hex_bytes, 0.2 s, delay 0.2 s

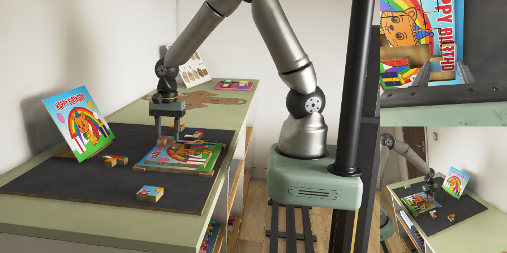R -73 383 1276, 0 100 0, -98 0 22, 50. Camera 1242, 0 26 96, 100 0 0

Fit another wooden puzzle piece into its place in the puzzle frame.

807800842800800800A05
